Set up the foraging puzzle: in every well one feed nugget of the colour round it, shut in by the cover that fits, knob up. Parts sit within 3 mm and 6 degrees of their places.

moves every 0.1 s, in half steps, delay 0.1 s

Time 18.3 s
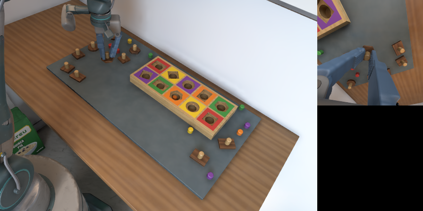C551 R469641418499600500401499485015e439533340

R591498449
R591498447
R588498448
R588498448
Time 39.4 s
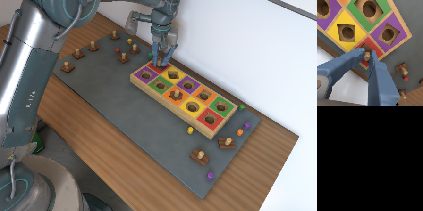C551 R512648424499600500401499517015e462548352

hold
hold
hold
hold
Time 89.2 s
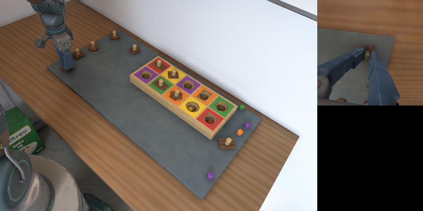C551 R426655422500600500437500578015e424534345

R501468498
hold
hold
hold
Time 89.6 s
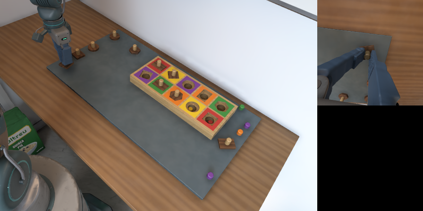C551 R426650422500600500437500578015e424533343

R512466492
R527438486500504500500
R553434476
R577448466500504500500
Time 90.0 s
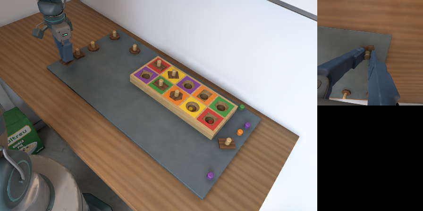C551 R430642420500600500439500579015e426530337

R592466460500504500500
R595480454500506500500
R596490454
R599494455498504499500
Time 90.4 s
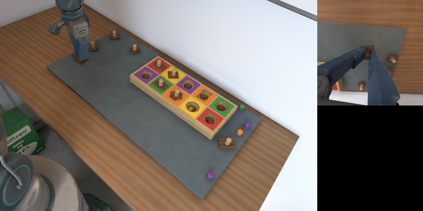C551 R449636412499600500442499581015e431528329

R598500455498504499500
R600500455500504497500
R599500454499504497500
R598498455501506498500
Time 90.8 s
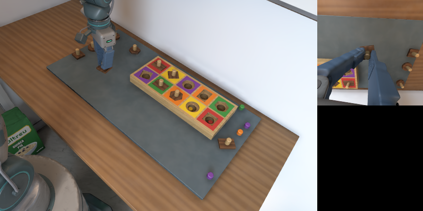C551 R471636402499600500444499583015e437527326

R598500457
R599500457498504499500
R599500456498504499500
R598500455499504497500
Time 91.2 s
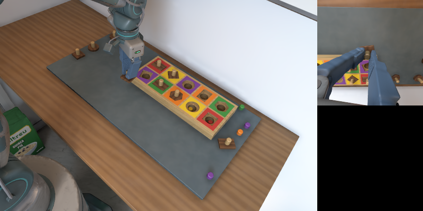C551 R492636393498600500447499585015e444528325

R598498454499504497500
R597500455499506497500
R598500456
R598500457499504497500
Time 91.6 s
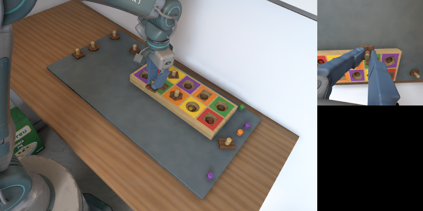C551 R513636384499600501450498587015e453531325

R598500456498504499500
R596500455498504499500
R596500457499506497500
R595502458
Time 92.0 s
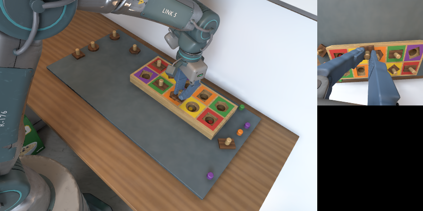C551 R535636374498600501453499588015e465536325

R594512458499504497500
R585524461499504497500
R556538472501504498500
R527544486501504498500
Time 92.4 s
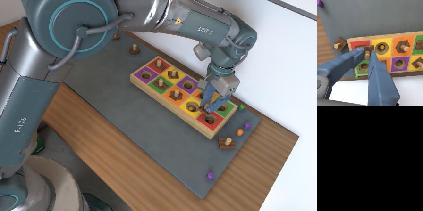C551 R555640366499600501456499590015e477543325

R506530496
hold
hold
R496496498
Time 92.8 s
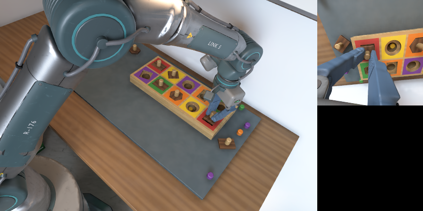C551 R557646365499600501457499590015e479544325

hold
hold
R496496500
hold
R496496500
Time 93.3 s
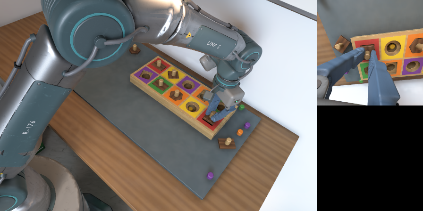C551 R556646365499600501457499590015e479544325

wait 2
R496498500
R496500500
R496504498502500501500
R498508499
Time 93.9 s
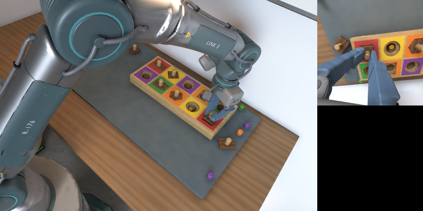C551 R556646365499600501457499590015e479544325

R498506499
hold
hold
R496500498
R496504498500500500511
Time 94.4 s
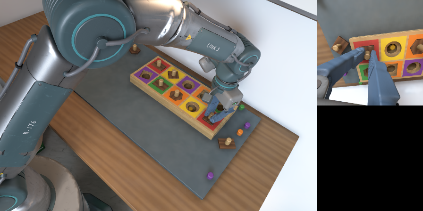C551 R556648365499600502457498590015e479544325

R498504499
hold
hold
hold
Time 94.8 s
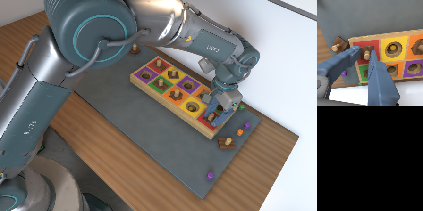C551 R556649365499600502457498590026e480544325

hold
R496464500502500501500
R494436495504500502500
R490436460507498503500
R487458422509498504500
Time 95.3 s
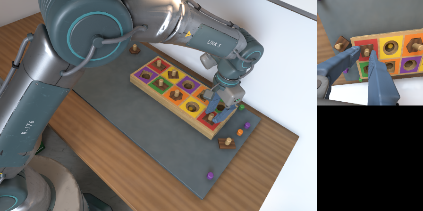C551 R555641364498600503457496590026e476541322

R488478400511498505500
R486490398510496507500
R485500396510496507500
R485506396510498506500
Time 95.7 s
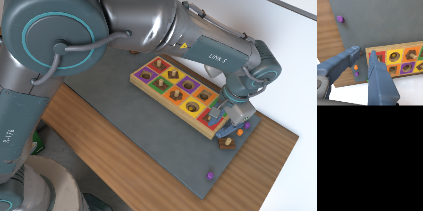C551 R553637342494599512455487588026e472536310

R484518401510498506500
R485534411510496506500
R491546439509496505500
R493550467507498505500
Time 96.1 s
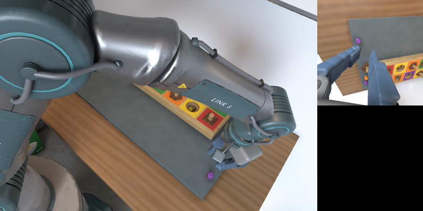C551 R550641324490597520454478586026e473536302

R495532490
R497508497
hold
hold
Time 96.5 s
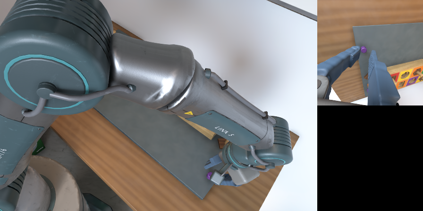C551 R550649320487597523453474585026e477538300

R498522499
R498544499
R499540497
R497522497500500500500
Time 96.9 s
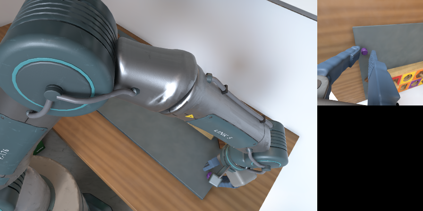C551 R550655320487597522453474585026e480540300

R497506497
R498500499
hold
R498498499500500500491
hold
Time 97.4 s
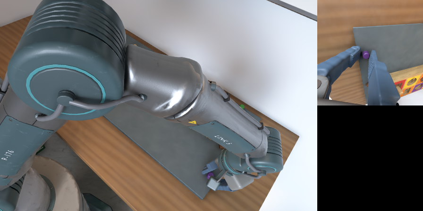C551 R550657319487597522453474585026e481540300

hold
hold
hold
hold
R498484499
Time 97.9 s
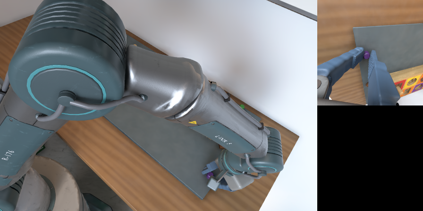C551 R550657319487597522453474585017e481540300

R498464499
R498462499
R498478499
hold
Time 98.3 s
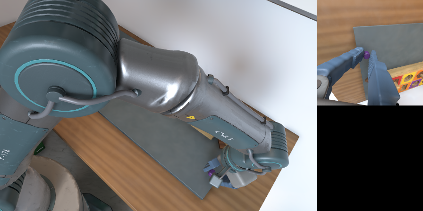C551 R550651319487597522453474585017e478539300

hold
hold
hold
R492466510
R484438526
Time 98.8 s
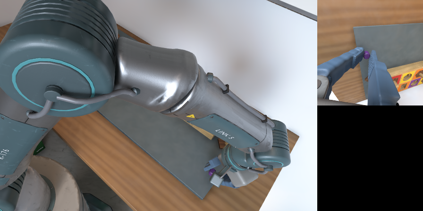C551 R550651319487597522453474585017e479539300

R469432553498500499500
R459448574498500499500
R451466589
R448480592500500500500
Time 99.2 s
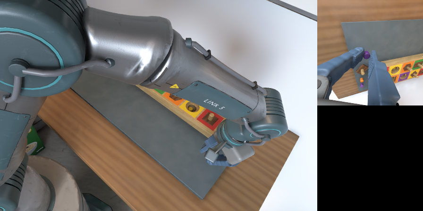C551 R543638333488597521453476585017e467533306

R447490593500500500500
R446494595
R448496596500500500500
R447498596
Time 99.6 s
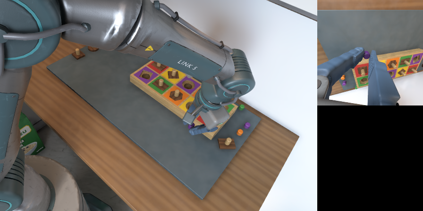C551 R532637353488597520453476585017e461531312

R448498594501500498500
R448496594
R447496595
R447498595500500500500
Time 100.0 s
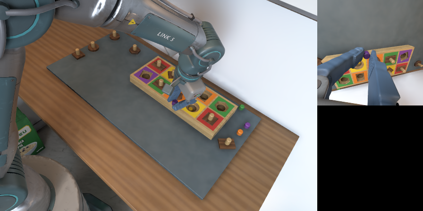C551 R521637374489597519453478585017e456530319

R447498595
R448498596
R448502596500500500500
R449510594
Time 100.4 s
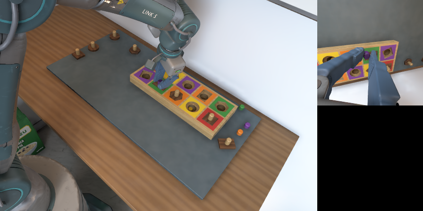C551 R510637395489598518453479586017e455532327

R453530582
R462546564
R479550537
R493542512501500498500
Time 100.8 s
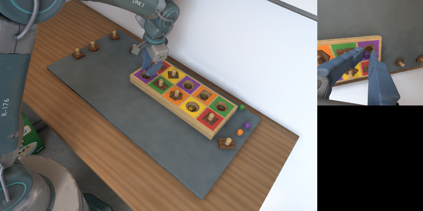C551 R501645411489598517453480586017e456536337

R498524499
R499506497
hold
hold
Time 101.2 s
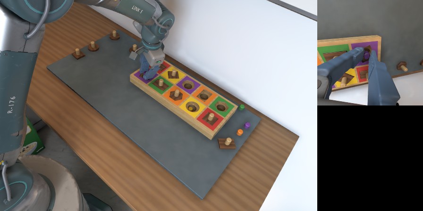C551 R501649412489598517453480586017e456537338

hold
hold
hold
R501498498
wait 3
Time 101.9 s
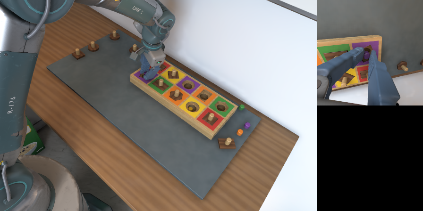C551 R501649412489598517453480586017e456537338

R498498499500500500503
hold
hold
hold
hold
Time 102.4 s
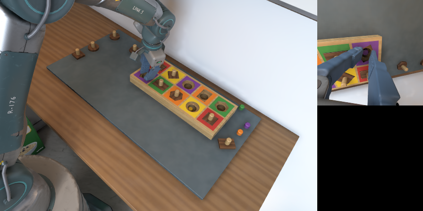C551 R501649412489598517453480586020e456537338

hold
hold
hold
hold
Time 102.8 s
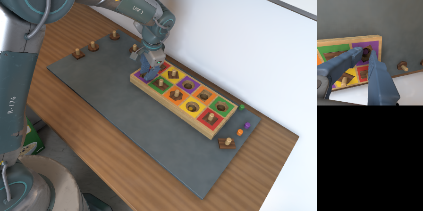C551 R501649412489598517453480586020e456537338

R483472504498498499500
R464450514496496499506
R436452526495494496500
R413474537495494496500
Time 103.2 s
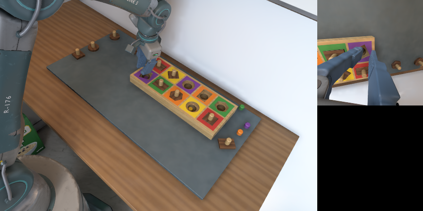C551 R494642415490598515450482585021e451535337

R403488542495494498500
R403496543493494497500
R404498542493494496500
R402498541495494497500
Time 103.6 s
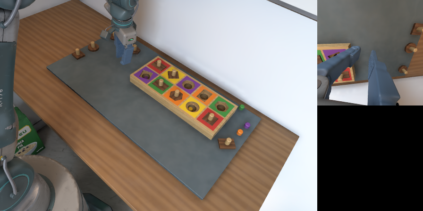C551 R473641425493599509446489584026e443534341

R402496542496494498500
R402496543495492497500
R403498542495492497500
R403500541495494497500
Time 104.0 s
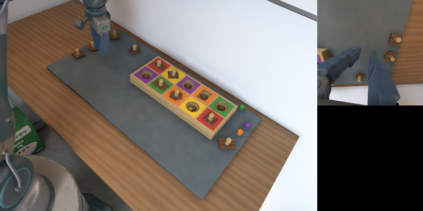C551 R454641433496600505442493581026e437536346

R403504541497494498500
R409514537497494498500
R434530526497494498500
R462540514497496498500
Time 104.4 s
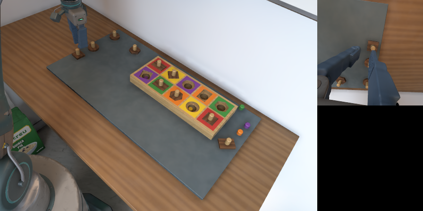C551 R434644442499600501438498579026e428539354

R486526505498498499500
hold
hold
R501498498
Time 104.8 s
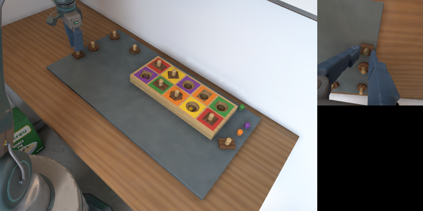C551 R431648443500600500437500578026e426542358

hold
R500510497
R502528494
R502536494
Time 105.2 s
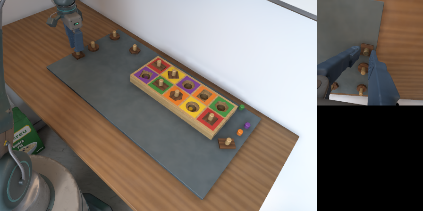C551 R431652443500600500437500578026e426543359

R504526495
R502512494
hold
hold
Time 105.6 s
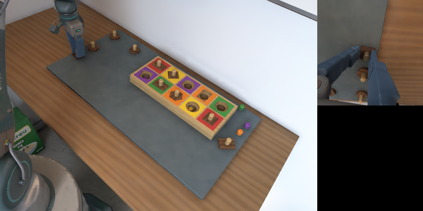C551 R431656443500600500437500578026e427544360

R501496498500500500486
hold
hold
hold
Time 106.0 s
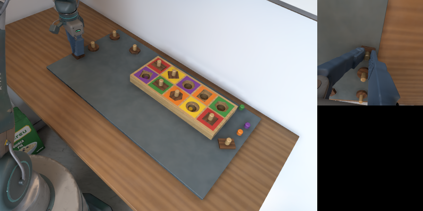C551 R431656443500600500437500578015e427544361

R500494497
R501476498
R501460498
R500468497
R500486497
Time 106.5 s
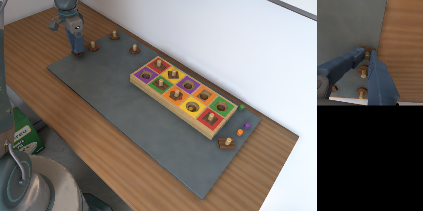C551 R431651443500600500437500578015e426543358

hold
hold
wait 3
R503498497
hold
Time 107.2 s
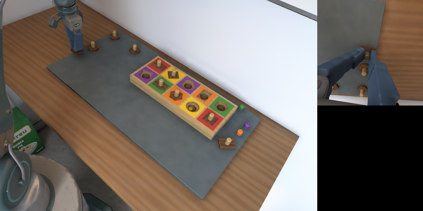C551 R431650443500600500437500578015e426543358

hold
hold
R512468492502494501500
R529440483502488501500
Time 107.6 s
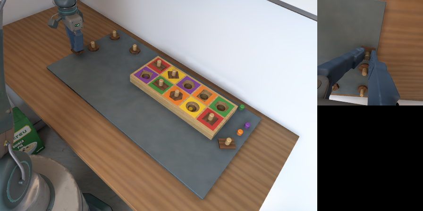C551 R432648442499600500436500577015e427542357

R558436471502484501500
R581454462500484500500
R595472457500486500500
R597484453500486500500
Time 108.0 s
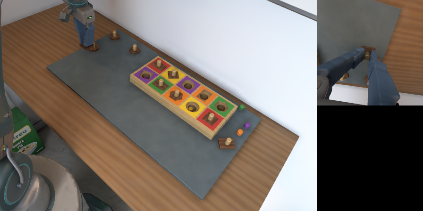C551 R448638435499600501428499569015e433537349

R598494452499486499500
R600496452499486499500
R600498453500486500500
R599498453500486500500
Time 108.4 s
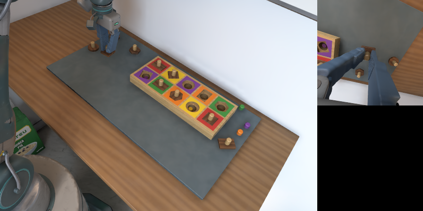C551 R470638425498600500420498561015e440535343

R597498452499486498500
R597500453500486497500
R596506453502486499500
R590516455500486500500
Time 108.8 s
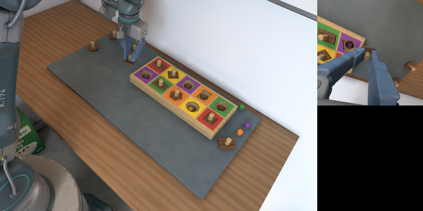C551 R491638415498600501414498551015e448535340

R565534469499488498500
R534544483499490498500
R510530492
hold
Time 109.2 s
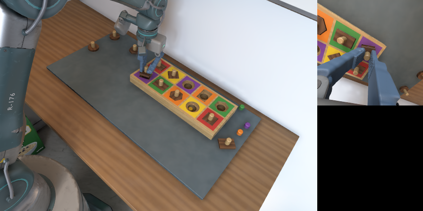C551 R501646411497600500411498545015e453537341

R497498499
hold
hold
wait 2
R496498500
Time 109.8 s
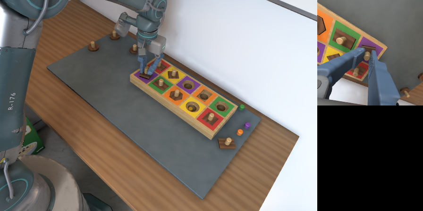C551 R501646411498600500411498545015e454538341

hold
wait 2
R499498498
R501500497
R501506497
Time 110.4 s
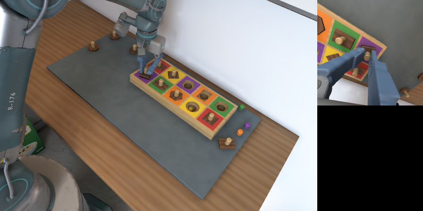C551 R500646411498600500411498545015e454538342

R499510498
hold
hold
hold
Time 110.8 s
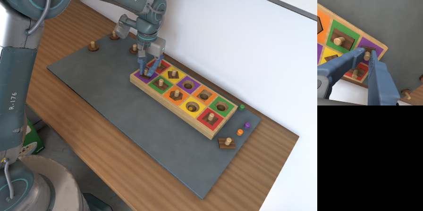C551 R500648411498600500411498545015e454538342

hold
R499502498
R499504498500500500511
hold
hold
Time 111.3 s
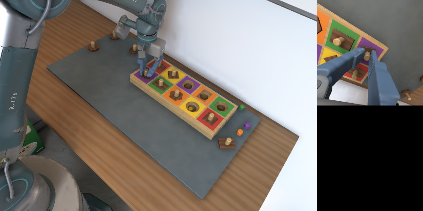C551 R500649411498600500411498545017e454538342

hold
hold
hold
R491468505
R480440513
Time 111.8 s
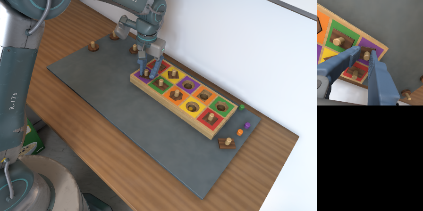C551 R500648411498600500411498545026e454538342

R454446533501502497500
R431474554
R416490564500502500500
R415496565
